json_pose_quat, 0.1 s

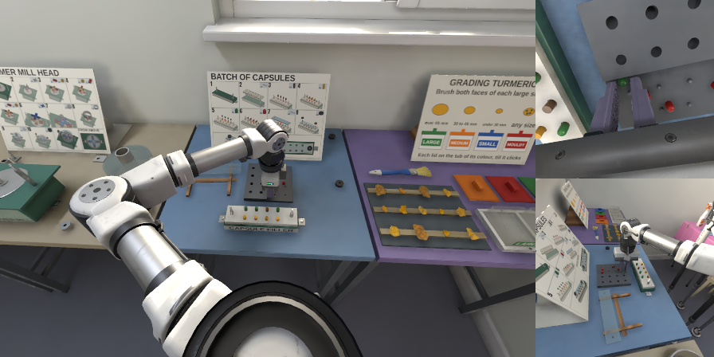R 686 15 30, 0 0 -100, 100 0 0, 15. Base. Camera 248 4 604, 65 3 -76, 5 -100 0
{"arm": {"position": [0.686, 0.015, 0.030], "rotation": [0.002, 0.706, 0.708, 0.001], "gripper": 0.015}, "base": [0.000, 0.000, 0.000]}

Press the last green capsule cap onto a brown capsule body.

{"arm": {"position": [0.686, 0.015, 0.024]}}
